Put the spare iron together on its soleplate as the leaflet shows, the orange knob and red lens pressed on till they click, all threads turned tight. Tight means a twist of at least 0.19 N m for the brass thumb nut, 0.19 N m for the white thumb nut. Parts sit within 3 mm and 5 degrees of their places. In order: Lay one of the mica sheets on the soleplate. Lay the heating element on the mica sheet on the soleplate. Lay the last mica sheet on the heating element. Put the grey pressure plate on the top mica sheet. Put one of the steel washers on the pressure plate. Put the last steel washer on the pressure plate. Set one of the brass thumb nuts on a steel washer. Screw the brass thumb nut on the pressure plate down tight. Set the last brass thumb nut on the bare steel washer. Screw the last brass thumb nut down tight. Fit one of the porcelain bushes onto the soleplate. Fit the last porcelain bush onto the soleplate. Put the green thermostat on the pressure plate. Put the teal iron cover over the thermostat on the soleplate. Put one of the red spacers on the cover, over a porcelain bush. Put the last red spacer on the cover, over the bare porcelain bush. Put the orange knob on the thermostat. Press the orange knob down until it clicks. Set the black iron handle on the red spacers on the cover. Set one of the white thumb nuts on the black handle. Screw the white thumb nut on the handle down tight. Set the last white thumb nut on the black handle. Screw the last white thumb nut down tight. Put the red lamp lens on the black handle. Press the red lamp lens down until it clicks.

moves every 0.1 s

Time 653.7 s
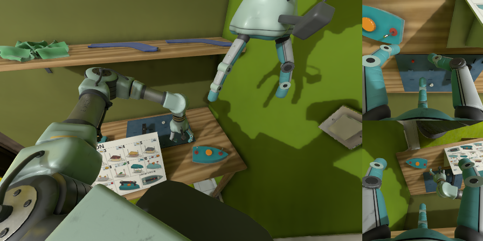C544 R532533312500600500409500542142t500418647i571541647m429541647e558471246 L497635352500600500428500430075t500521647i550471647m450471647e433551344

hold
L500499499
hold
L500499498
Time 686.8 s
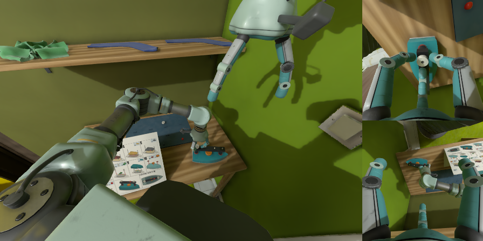C544 R532533312500600500409500542142t500418647i571541647m429541647e558471246 L523649350500600500453500588032t500524646i521488646m479488646e456570345

L500500499500431500500
L500500499500431500500
L500501499500430500500
L500501499500430500500e508485501
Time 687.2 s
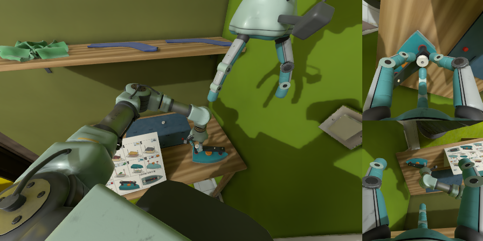C544 R532533312500600500409500542142t500418647i571541647m429541647e558471246 L523649349501600500403501525032t500524646i521488646m479488646e457566345

L501500498500430500500
L500500499500430500500
L500501498500430500500
L500501499500431500500
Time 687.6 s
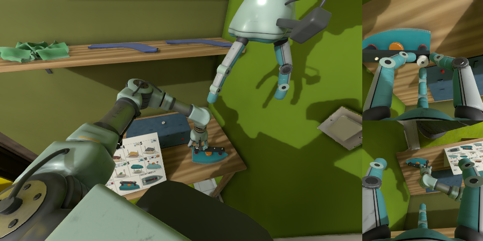C544 R532534312500600500409500542142t500418647i571541647m429541647e558471246 L523650349500600500417500445032t500524646i521488646m479488646e460562346

L500501499500431500500
L500501499500434500500
L500501499500453500500
hold
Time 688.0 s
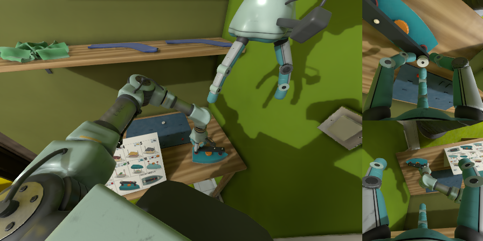C544 R532533312500600500409500542142t500418647i571541647m429541647e558471246 L523650350500600500471500404032t500524646i521488646m479488646e462558346

L500501498500493500500
L500501498
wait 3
Lt500496500i497502500m504502500
hold
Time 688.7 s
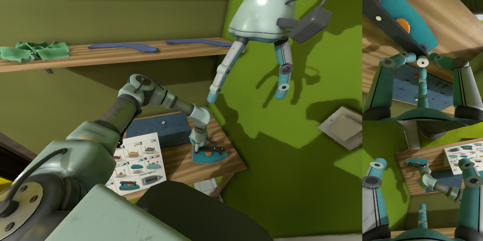C544 R532533312500600500409500542142t500418647i571541647m429541647e558471246 L523650350500600500474500403031t500523646i520488646m479488646e462558346

Lt500496500i497502500
Lt500496500i496502500m504502500
Lm504502500
Lt500499499i498501499m502501499
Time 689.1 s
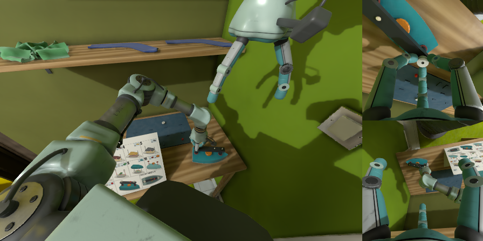C544 R532533312500600500409500542142t500418647i571541647m429541647e558471246 L523650350500600500474500403022t500519646i516491646m484491646e462558346

Lt500496498i494504497m506504497
Lt500492496i490506494m511506494
L500501499500504500500
L500500499500512500500
L500500499500527500500
L500500499500545500500
